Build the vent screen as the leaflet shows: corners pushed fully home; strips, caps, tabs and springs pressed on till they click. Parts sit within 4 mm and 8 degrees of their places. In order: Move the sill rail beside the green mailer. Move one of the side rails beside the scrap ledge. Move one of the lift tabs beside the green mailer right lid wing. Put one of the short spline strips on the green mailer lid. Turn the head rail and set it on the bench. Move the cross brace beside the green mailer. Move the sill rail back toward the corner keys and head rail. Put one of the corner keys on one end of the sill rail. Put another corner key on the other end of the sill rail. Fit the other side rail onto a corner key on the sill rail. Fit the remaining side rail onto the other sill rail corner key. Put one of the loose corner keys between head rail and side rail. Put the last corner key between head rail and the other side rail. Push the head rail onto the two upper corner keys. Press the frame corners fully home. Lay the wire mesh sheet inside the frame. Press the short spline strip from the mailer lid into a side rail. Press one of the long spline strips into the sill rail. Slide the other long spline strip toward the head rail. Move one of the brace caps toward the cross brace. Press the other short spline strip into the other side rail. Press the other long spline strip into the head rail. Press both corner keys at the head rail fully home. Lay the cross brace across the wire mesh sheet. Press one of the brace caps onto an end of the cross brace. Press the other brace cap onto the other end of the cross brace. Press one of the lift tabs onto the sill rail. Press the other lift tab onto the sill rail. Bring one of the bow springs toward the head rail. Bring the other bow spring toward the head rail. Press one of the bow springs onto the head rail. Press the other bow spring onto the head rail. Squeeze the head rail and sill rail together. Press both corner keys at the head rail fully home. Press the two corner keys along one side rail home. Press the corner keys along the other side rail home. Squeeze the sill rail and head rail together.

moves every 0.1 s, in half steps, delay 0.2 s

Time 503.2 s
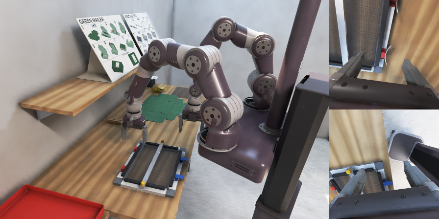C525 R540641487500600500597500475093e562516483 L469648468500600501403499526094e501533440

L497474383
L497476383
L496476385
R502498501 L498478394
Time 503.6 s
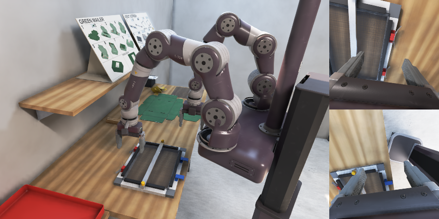C525 R540638489501600500597499475093e564515484 L468643444500600501403499526094e500526425

L498480409
L499484427
L499488447
L500492470
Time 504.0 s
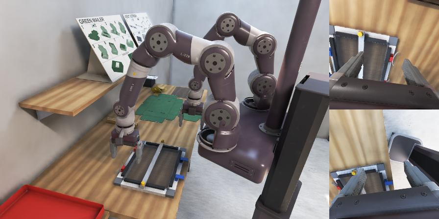C525 R540638489501600500597499475093e564515484 L467639424500600501403499526094e501521414

hold
hold
hold
hold
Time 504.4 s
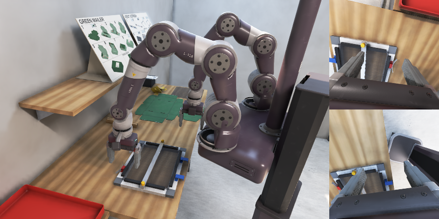C525 R540638489501600500597499475093e564515484 L467638418500600500403500526094e501521412

hold
R506500499
hold
hold
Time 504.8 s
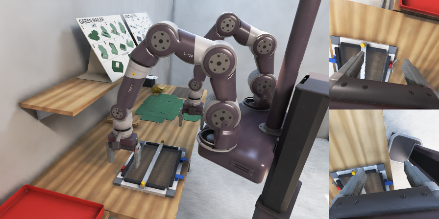C525 R540638489501600500597499475093e564515484 L467638418500600500403500526094e501521412

hold
B500500502
B500498510
B500496521
B500494532
B500493542
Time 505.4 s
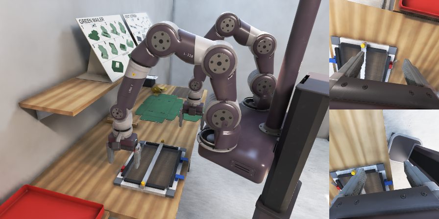C525 R539638489501600500597499477093e563515484 L467638416500600500403500524094e502521410

B501491552
B501490561
B501489568
B501488574
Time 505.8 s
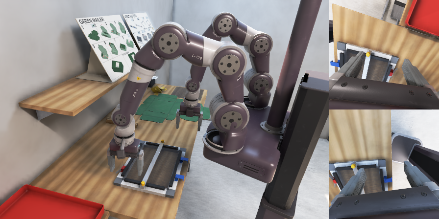C525 R534638484501600500599499490093e557515483 L472638403500600500401500511094e508521401

B501486579
B501486582
B501486583
B501486583
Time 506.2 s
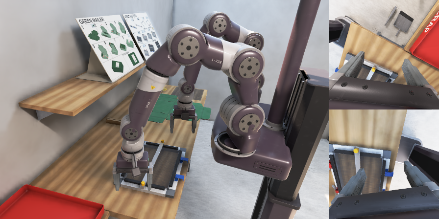C525 R526638476501600501599499511093e549515479 L483638383500600500401500490094e519521388

B501486582
B501487579
B501488574
B501488567
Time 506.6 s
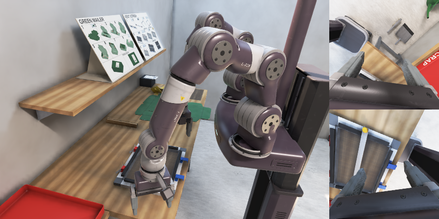C525 R520638463501600501593499537093e542515473 L502638362500600500407500464094e534521377

B501489560
B501491551
B500493542
B500495532
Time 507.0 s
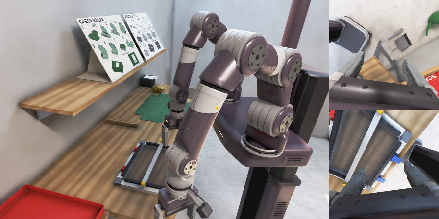C525 R518638455500600501586499552093e537515467 L517638353500600500414500449094e547521372

B500497520
B500499509
hold
hold
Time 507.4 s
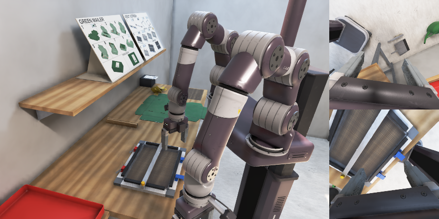C525 R517638450500600501581499559093e536515465 L524638348500600500418500442094e552521371

hold
R489502504500516500460 L504502525500518500460
R475506507500534500460 L505506551500536500460
R460510510500550500460 L507508575500554500460
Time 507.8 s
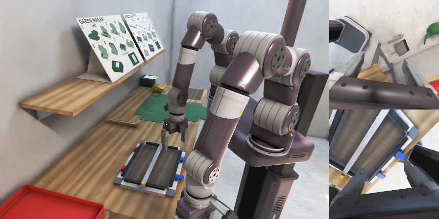C525 R516638450500600501583499555078e535515465 L525638350500600500416500446094e551521371

R452512512500560500480 L508510590500566500500
R446512512499564502500 L509512596502572501500
R446512512499566502500 L509514599503572500467
R449512512499566502500 L510514597503572500500
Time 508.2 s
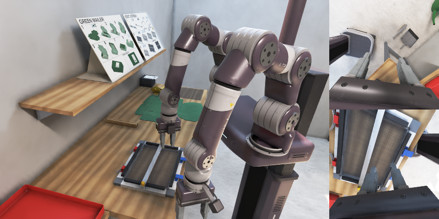C525 R507641452501600501598499518033e529519466 L525641367500600499401500487054e550520380

R450512510500566503500 L509514596502572501500
R450512510502566501500 L509514596502572501500
R447512511500564500500 L509514596503572500500
R447512511499564502500 L508514598503572500500
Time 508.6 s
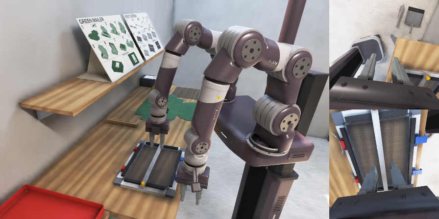C525 R496644454501600501596499471033e522523468 L527644386500600499407500538034e547520391

R447512511499566502500 L508514598503574500500
R448512509499566502500 L509514596502574501500
R448512509500566503500 L509514596502572501500
R450512510502566501500 L508514598503572500500
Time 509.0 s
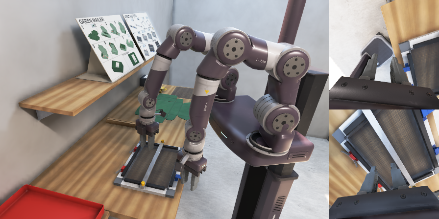C525 R484647456501600500572499430033e516528470 L528647406500600499439501579034e545523405

R448510509500566500500 L508514598503572500500
R447512511499564502500 L508514598503572500500
R447512511499564502500 L507516595502572501500
R448514509499566502500 L507520588502566501500
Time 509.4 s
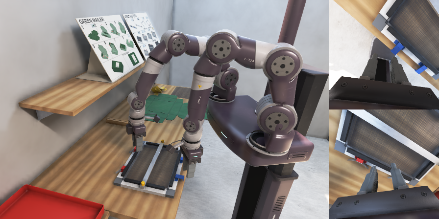C525 R473649458501600500532500405033e510534471 L529650426500600500486500599034e545526419

R450516508499566502500 L507526575503556500500
R455524507500558500500 L506538546503534500500
R462532507500548500500 L502542521503516500500
R478540503500530503500 L501530506
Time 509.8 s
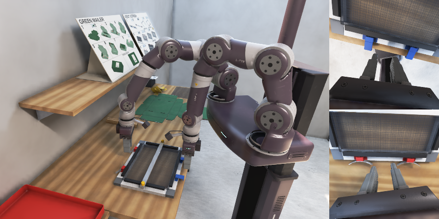C525 R463653460501600500487500401033e504542473 L531656441500600499525501597034e545532431

R493540500500512503500
R503526500
hold
R503498500
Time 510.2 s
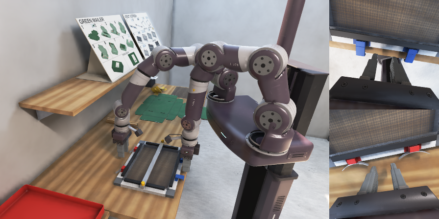C525 R459661461500600500474500404033e501549473 L530660441500600500527500596034e544535432

hold
hold
hold
R501498498 L501498498
R501498496
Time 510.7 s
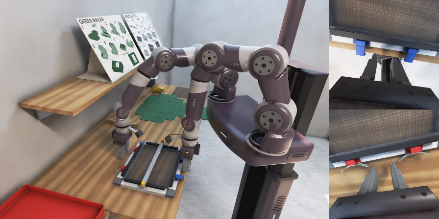C525 R459661461500600500474500403033e501549473 L530660441500600501527499596034e544536432

hold
L501500498
hold
hold
R506506499 L502506501
